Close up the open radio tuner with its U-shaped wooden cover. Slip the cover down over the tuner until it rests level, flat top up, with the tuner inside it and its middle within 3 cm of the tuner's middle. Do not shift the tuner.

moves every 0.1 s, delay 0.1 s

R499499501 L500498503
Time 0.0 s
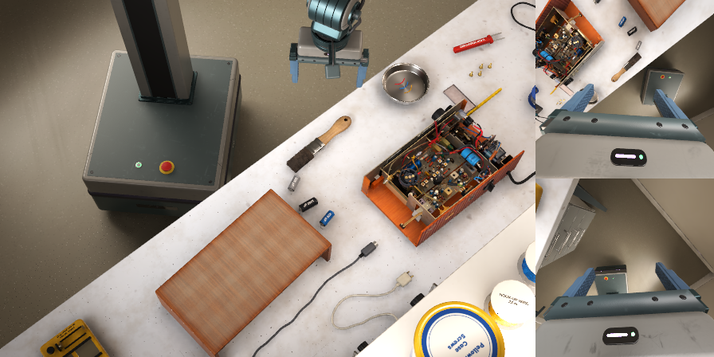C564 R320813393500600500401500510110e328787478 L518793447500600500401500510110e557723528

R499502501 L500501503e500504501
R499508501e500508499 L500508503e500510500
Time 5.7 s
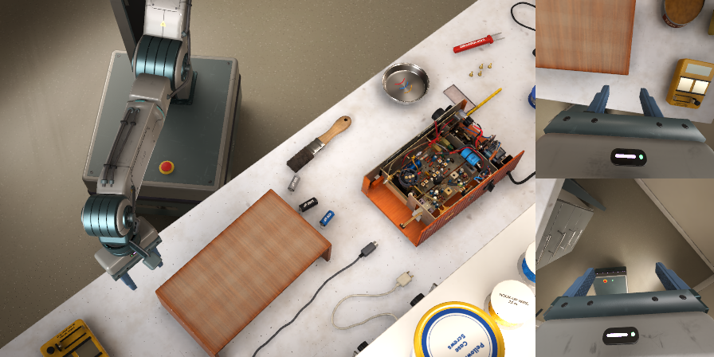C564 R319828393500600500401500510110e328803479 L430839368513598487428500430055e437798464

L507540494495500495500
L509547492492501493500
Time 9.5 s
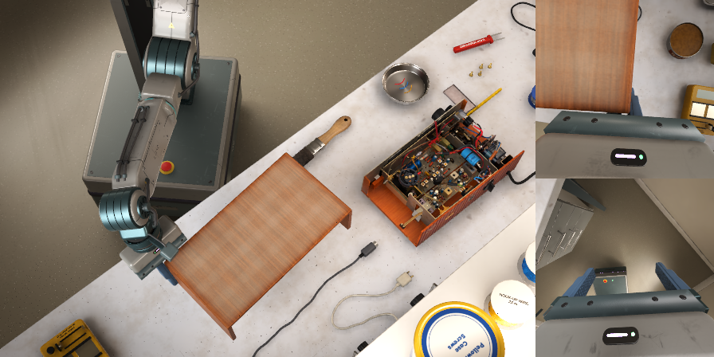C564 R319828393500600500401500510110e328803479 L445839365531592474428505431008e441804469

hold
hold
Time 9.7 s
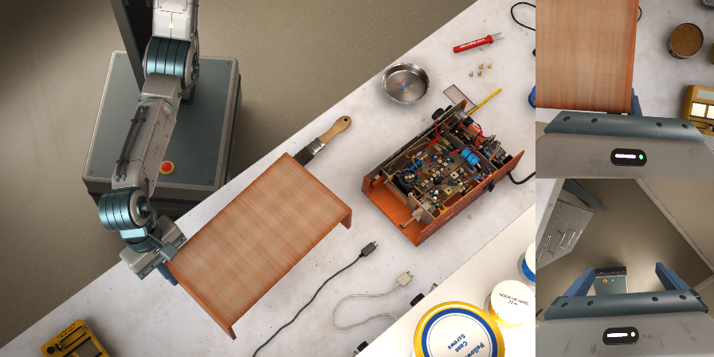C564 R319828393500600500401500510110e328803479 L445839365531591474428505431008e441804469

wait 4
L501496503
hold
hold
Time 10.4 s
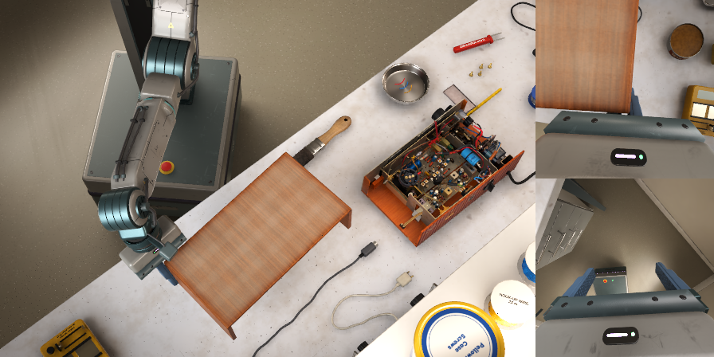C564 R319828393500600500401500510110e328803479 L445839366532591474428505431008e441805469

hold
L503496504
L506497506
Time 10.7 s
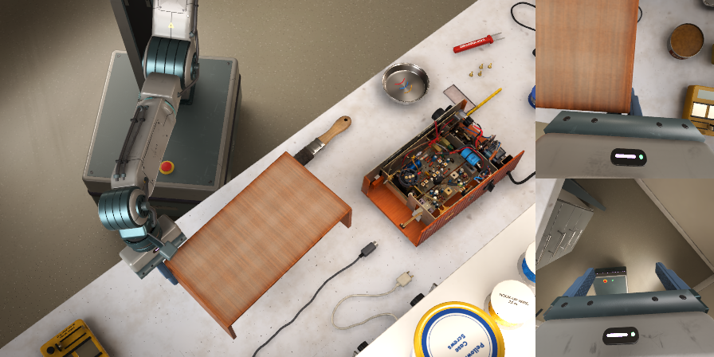C564 R319828393500600500401500510110e328803479 L445839366532591474428505431008e441805469

L512497510
L518497513
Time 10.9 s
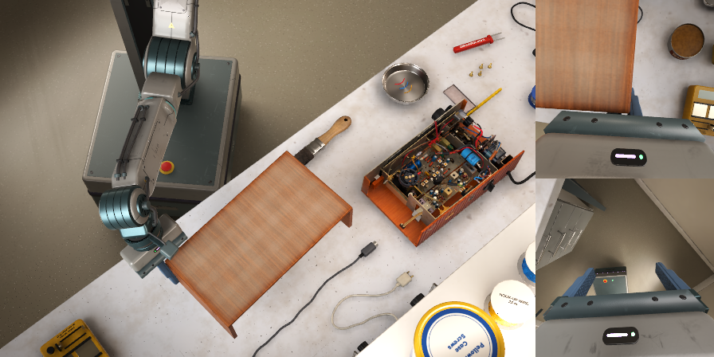C564 R319828393500600500401500510110e328803479 L446838366532591474428505431008e441805470

L527497519
L534497523501501497500
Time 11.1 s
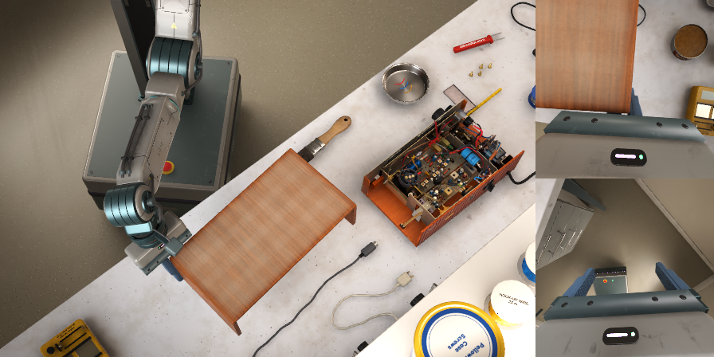C564 R319829393500600500401500510110e328803479 L449839368532591474428505431008e443807471

L542497528501501497500
L548497531
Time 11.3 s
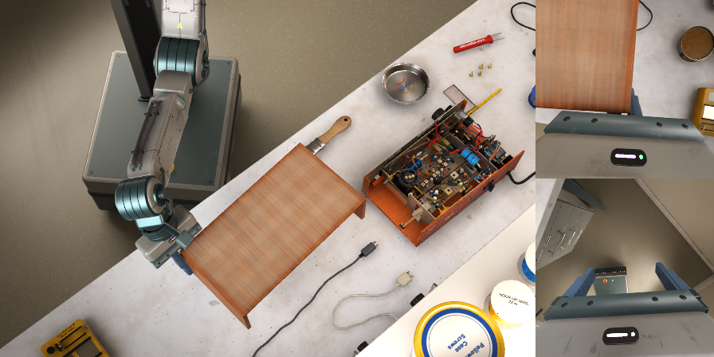C564 R319828393500600500401500510110e328803479 L454838372531591474428505431008e446811474

L553497535500501497500
L557497537
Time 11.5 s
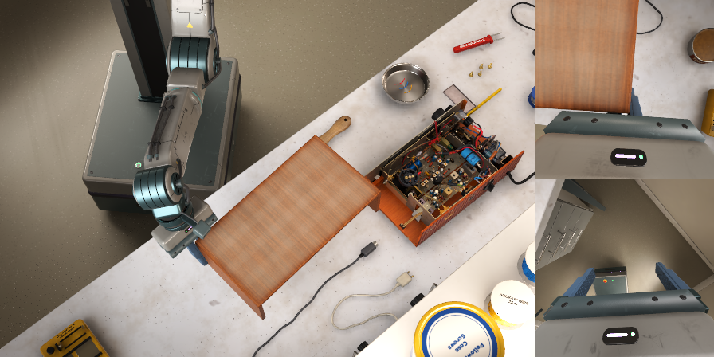C564 R319828393500600500401500510110e328803479 L461838377531591473427505432008e452815478

L558497539501502497500
L558497539
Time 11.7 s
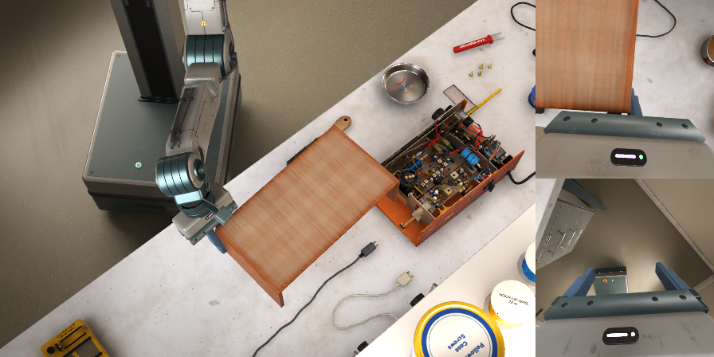C564 R319828393500600500401500510110e328803479 L471839383531591473426505432008e461819484

L558497539501501496500
L558497538501501496500
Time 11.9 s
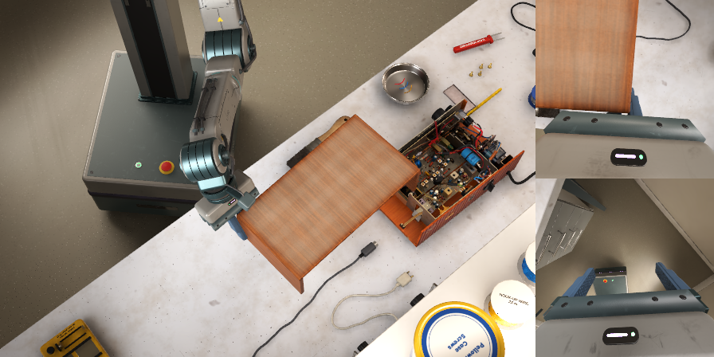C564 R320828393500600500401500510110e328803479 L481839390530591472425505433008e471821490

L558497538
L557497538501501497500
